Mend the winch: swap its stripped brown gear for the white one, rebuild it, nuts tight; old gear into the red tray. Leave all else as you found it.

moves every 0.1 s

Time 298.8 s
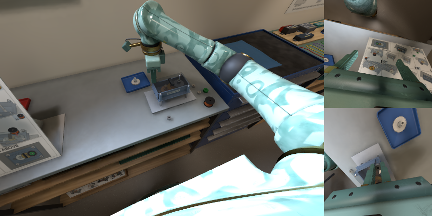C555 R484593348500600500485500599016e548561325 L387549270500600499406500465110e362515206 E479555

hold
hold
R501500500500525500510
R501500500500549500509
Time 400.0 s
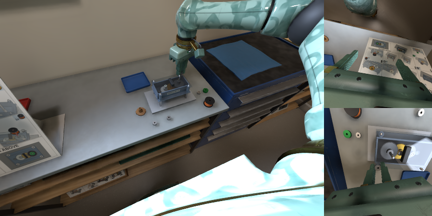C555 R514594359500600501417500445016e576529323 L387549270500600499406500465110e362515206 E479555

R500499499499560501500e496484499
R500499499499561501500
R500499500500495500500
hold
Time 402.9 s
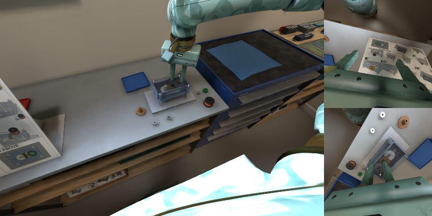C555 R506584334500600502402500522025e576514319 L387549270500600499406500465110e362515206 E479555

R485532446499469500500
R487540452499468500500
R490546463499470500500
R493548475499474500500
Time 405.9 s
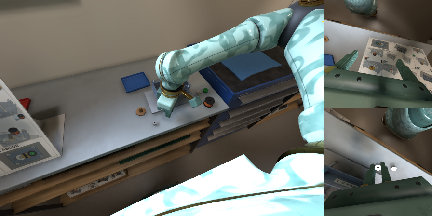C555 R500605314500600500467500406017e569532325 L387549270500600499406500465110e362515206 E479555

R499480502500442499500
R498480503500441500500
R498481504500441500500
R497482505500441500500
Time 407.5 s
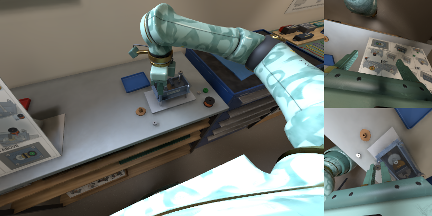C555 R492589328500600500509500600017e562551326 L387549270500600499406500465110e362515206 E479555

R499503501500458500500
R500502500500479500500
hold
R500499500
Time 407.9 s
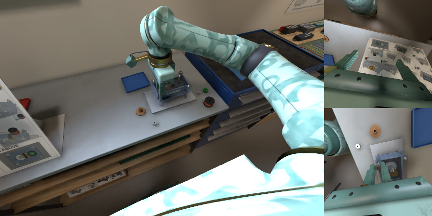C555 R491591329500600501461499592017e561555325 L387549270500600499406500465110e362515206 E479555

hold
R500500500
R500502500
R500504500
R500505499
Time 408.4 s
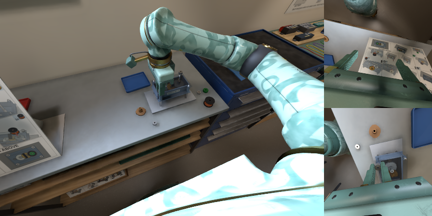C555 R491592329500600501461500592017e561556325 L387549270500600499406500465110e362515206 E479555

R501505499
hold
hold
R500500499500524500500
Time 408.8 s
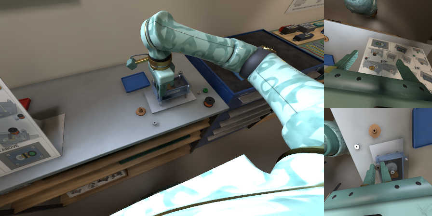C555 R491593329500600501461499592017e561557325 L387549270500600499406500465110e362515206 E479555

R500500499500549500500
R500500499500559500500e504485502
R500500499500560500500
R500500499500560501500
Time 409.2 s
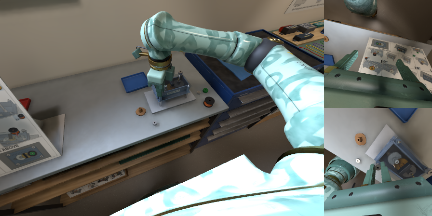C555 R491593329500600500539499592017e562551326 L387549271500600499406500465110e362515206 E479555

R500500499500560500500
R500500499500560500500
R500500499500560500500
R500500499500560500500
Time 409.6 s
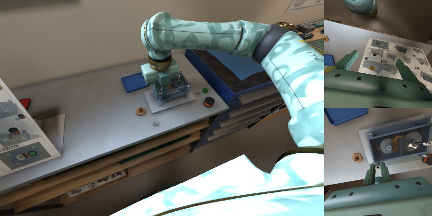C555 R491593329500600501596500528017e563542327 L387549271500600499406500465110e362515206 E479555

R500500499500560500500
R500500499500560500500
R500500499500560500500
R500500499500560500500
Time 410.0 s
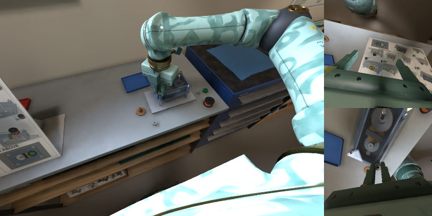C555 R491593329500600500588500452017e563535327 L387549271500600499406500465110e362515206 E479555

R500500499500560501500
R500500500500560501500
R500500500500560500500
R500500500500561500500
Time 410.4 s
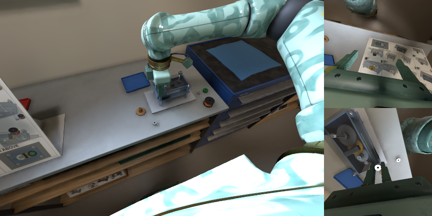C555 R491593329500600500507500400017e562528326 L387549271500600499406500465110e362515206 E479555

R500500500500560500500
R500500500500560500500
R500500500500560500500
R500500499500560500500
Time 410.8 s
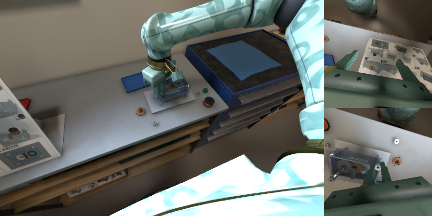C555 R491593329500600500426500432017e560520325 L387549271500600499406500465110e362515206 E479555

R500500499500560501500
R500500499500560501500
R500500499500560500500
R500500499500560500500
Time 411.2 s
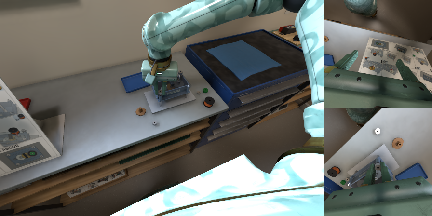C555 R491593329500600500400500504017e558512323 L387549271500600499406500465110e362515206 E479555

R500500499500556501500
R500500499500536500500
R500500499500513500500
hold
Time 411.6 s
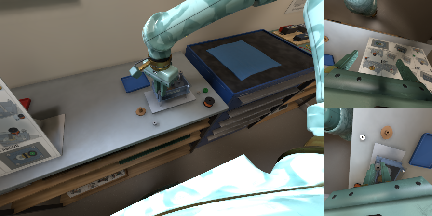C555 R491593329500600500423500564017e556507321 L387549271500600499406500465110e362515206 E479555

hold
R500500499500474500510
R500500499500449500508
R500500500500439500500
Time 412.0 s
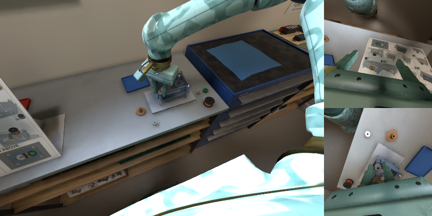C555 R491593329500600500406500533025e557511322 L387549271500600499406500465110e362515206 E479555

R500499500500439500500
R500499500500440500500
R500500500500440500500
R500500500500440500500
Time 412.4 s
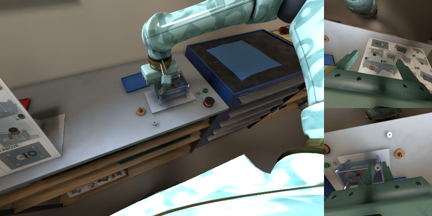C555 R491593329500600500415500447025e561519325 L387549271500600499406500465110e362515206 E479555

R500500499500440500500
R500500499500440500500
R501500499500440500500
R501500500501440500500
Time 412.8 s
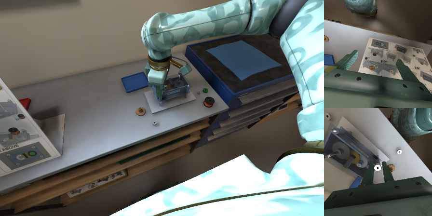C555 R491593329500600500488500401025e563527326 L387549271500600499406500465110e362515206 E479555

R500500500501440500500
R500499500500440499500
R500499500500440499500
R500500499500440500500
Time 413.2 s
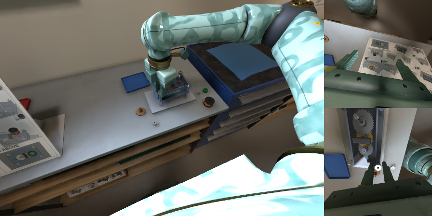C555 R491593329500600500570500429025e563534327 L387549271500600499406500465110e362515206 E479555

R500500499500440500500
R500500499501440500500
R500500499500440500500
R501499500500440500500
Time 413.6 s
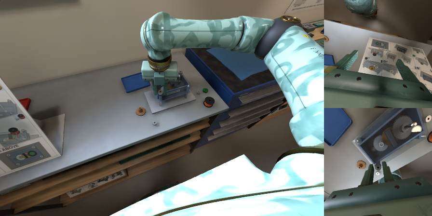C555 R491593329500600500600500510025e563541327 L387549271500600499406500465110e362515206 E479555

R500499500500441500500
R500500499500440500500
R500500499500440500500
R500500500500440500500
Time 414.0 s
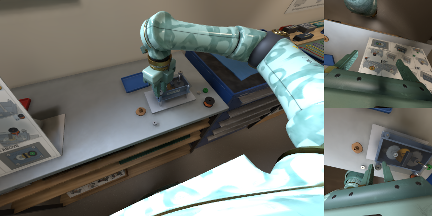C555 R491593329500600500555500583025e562548326 L387549271500600499406500465110e362515206 E479555

R500500500501440500500
R500499500500440500500e496521497
R501499499500444500500
R500500500500465500500
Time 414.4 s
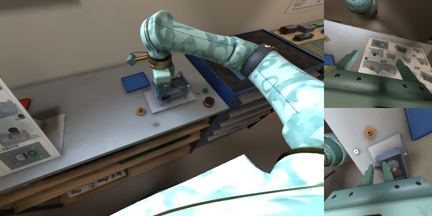C555 R491593329500600500481500598025e561556325 L387549270500600499406500465110e362515206 E479555

hold
hold
R501500499500500500500
hold
hold
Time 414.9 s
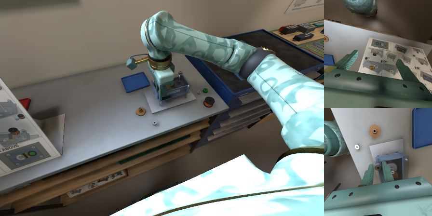C555 R491593329500600500461499592025e561557325 L387549270500600499406500465110e362515206 E479555

R500500500500525500484
R500500500500550500500
R500499499500560500500
R500499499500560500500
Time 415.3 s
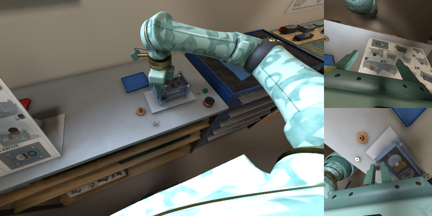C555 R491593329500600500529500596016e562552326 L387549271500600499406500465110e362515206 E479555

R500499499500560500500
R501499499500560500500e502484502
R501499499500560500500
R500499499500560500500
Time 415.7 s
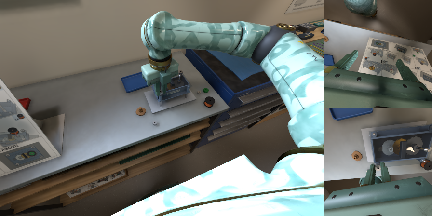C555 R491593329500600501593500538016e563544326 L387549270500600499406500465110e362515205 E479555

R500499499500560500500
R500499499500560500500
R500499499500560500500
R500499499500560500500
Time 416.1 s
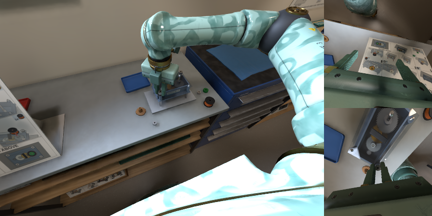C555 R491593329500600500588500452016e563536327 L387549270500600499406500465110e362515206 E479555

R500499499500560500500
R500499499500560500500
R500499499500560500500
R500499499500560500500
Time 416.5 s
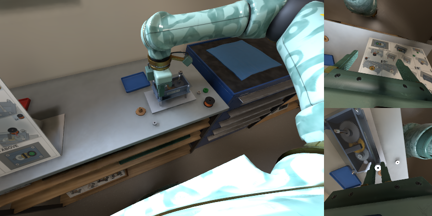C555 R491593329500600500528500404016e562529326 L387549270500600499406500465110e362515206 E479555

R500499499500560501500
R500499499500560501500
R500499499500560500500
R500499499500560500500
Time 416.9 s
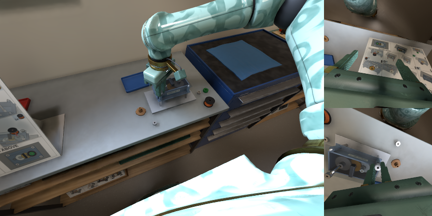C555 R491593329500600500434500425016e561522325 L387549270500600499406500465110e362515206 E479555

R500499499500560500500
R500499500500560500500
R500499500500560500500
R500499500500561500500
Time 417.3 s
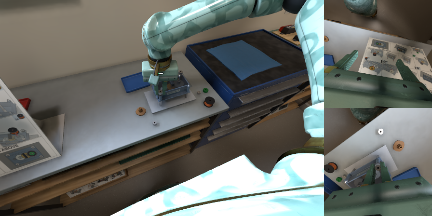C555 R491593329500600500400500493016e559514323 L387549270500600499406500465110e362515206 E479555

R500499500500561500500
R500499500500556500500
R500499500500535500500
R500499500500513500500
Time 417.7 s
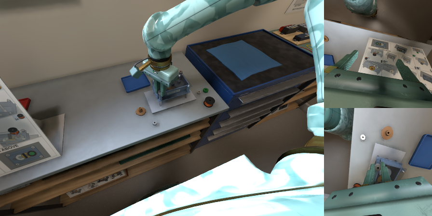C555 R491593329500600500423500564016e556507321 L387549270500600499406500465110e362515206 E479555

hold
hold
R500499500500474500510
R500499500500449500509
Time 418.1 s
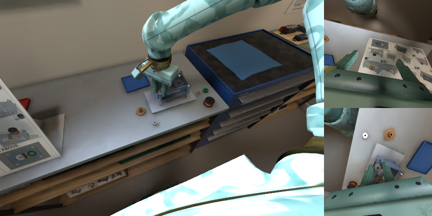C555 R491593329500600500410500543026e556508321 L387549270500600499406500465110e362515206 E479555

R501500500500440500500
R501500499500440500500
R500500499500440500500
R500500499500440500500
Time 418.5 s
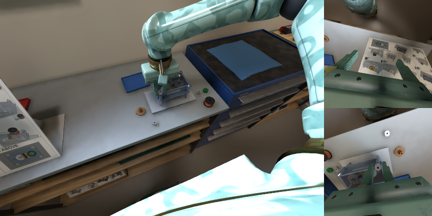C555 R491593329500600500410500457025e560517324 L387549270500600499406500465110e362515206 E479555

R500500500500440500500
R500500500500440500500
R500499500500440500500
R500499499501440499500
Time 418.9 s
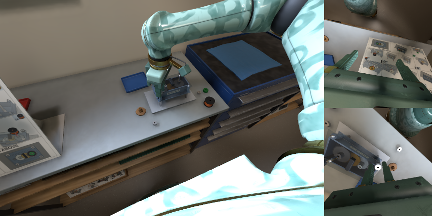C555 R491593329500600500466500406025e562525326 L387549270500600499406500465110e362515205 E479555

R501500499501440499500
R501500499500440500500
R500500500500440500500
R500500500500440500500
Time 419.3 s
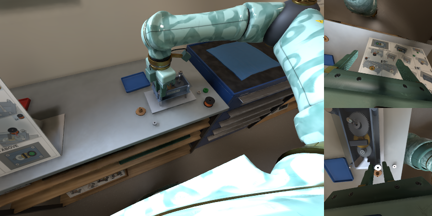C555 R491593329500600500552500415025e563532326 L387549270500600499406500465110e362515206 E479555

R500500499500440500500
R500500499500441500500
R500500500500441500500
R500500500500440500500
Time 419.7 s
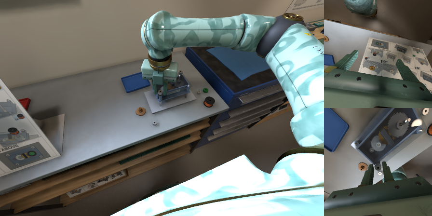C555 R491593329500600500600500498025e563539327 L387549270500600499406500465110e362515206 E479555

R500500499501440500500
R500500499501440500500
R500499499500440500500
R500500500500440499500
